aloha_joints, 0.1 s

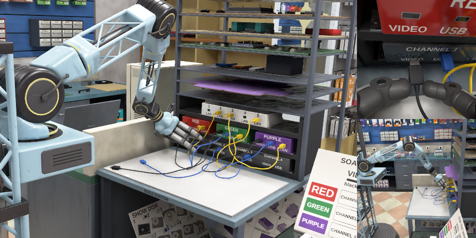R joints -2 62 32 94 63 -46 24, 895 248 53, 70 -15 -70, -7 -99 14, 13, tips 0 -18 158, 30 96 176, 0 18 161, -30 94 177. Torso joints 629. Base. Camera -443 -998 579, 71 67 -23, 69 -72 3
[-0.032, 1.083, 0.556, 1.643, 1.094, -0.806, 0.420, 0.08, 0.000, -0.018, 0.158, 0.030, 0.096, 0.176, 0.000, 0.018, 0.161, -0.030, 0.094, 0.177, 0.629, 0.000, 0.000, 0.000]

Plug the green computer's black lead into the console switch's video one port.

[-0.041, 1.091, 0.554, 1.617, 1.126, -0.815, 0.398, 0.00, 0.000, -0.013, 0.156, 0.030, 0.094, 0.177, 0.000, 0.010, 0.157, -0.030, 0.094, 0.177, 0.629, 0.000, 0.000, 0.000]
